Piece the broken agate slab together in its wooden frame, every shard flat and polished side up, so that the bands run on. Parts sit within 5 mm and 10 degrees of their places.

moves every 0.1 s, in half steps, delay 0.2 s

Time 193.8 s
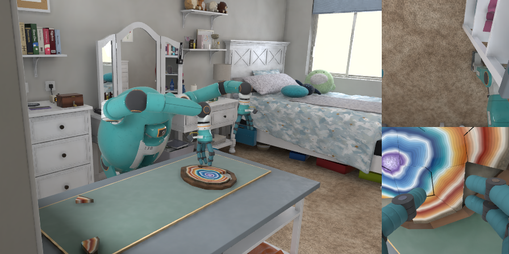C514 R515624593510598483456519588040t500471645i512529647m488528647e441553574 L571613695500600500430500429126t500575645i512426647m488426647e548562766

R446470466502508500500
R416482447506514500500
R400494437506516500500e394492461
R396498435506516500500e388496467
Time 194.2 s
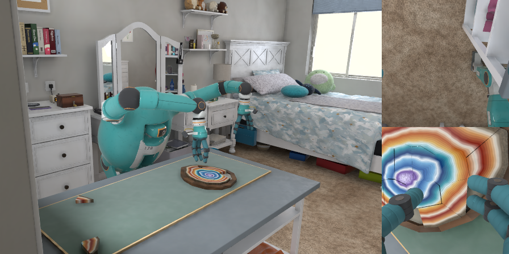C514 R507619588509598484460519590045t500468645i512530647m488530647e434551571 L571613695500600500430499429126t500575645i512426647m488426647e548562766

R396500435506518502500e388500475
R396502433506518502500
R396502433506516502500
R396500433506516502500
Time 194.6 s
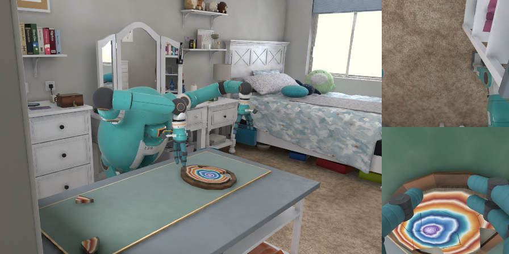C514 R484618574508599487472514595045t500468645i512530647m488530647e410550564 L571613695500600500430499429126t500575645i512426647m488426647e548562766

R396498435506516502500
R396500435504518502500
R396500435504518502500
R396500433506516502500
